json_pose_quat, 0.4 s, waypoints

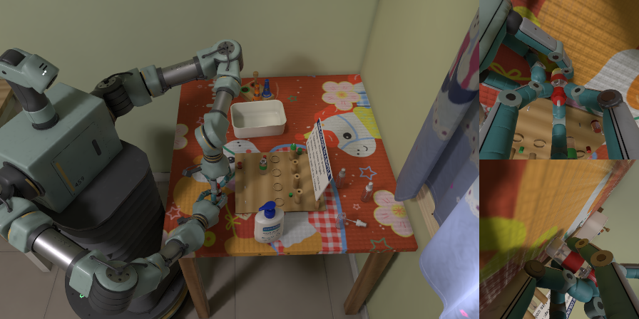R 385 210 22, -16 89 -42, -10 41 91, 30, tips 0 28 103, 20 10 153, -18 7 152. L 382 223 73, 0 -1 -100, -99 11 0, 16, tips 0 16 146, 14 -8 146, -13 -7 147. Base. Camera 828 -375 1102, -32 55 -77, 88 48 -3
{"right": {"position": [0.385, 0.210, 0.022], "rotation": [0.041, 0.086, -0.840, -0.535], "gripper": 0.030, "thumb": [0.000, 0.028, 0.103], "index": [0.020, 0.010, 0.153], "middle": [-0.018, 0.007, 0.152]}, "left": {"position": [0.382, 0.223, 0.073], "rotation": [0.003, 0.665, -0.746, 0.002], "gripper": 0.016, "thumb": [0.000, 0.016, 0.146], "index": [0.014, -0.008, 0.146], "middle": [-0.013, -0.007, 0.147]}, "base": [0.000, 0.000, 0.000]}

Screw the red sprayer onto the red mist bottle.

{"right": {"position": [0.385, 0.210, 0.020], "rotation": [0.042, 0.085, -0.842, -0.531], "gripper": 0.015, "thumb": [0.000, 0.028, 0.101], "index": [0.001, 0.002, 0.145], "middle": [0.000, 0.002, 0.145]}, "left": {"position": [0.382, 0.223, 0.085], "rotation": [-0.002, 0.769, -0.640, 0.000], "gripper": 0.025, "thumb": [0.000, 0.020, 0.146], "index": [0.018, -0.010, 0.146], "middle": [-0.018, -0.010, 0.147]}}
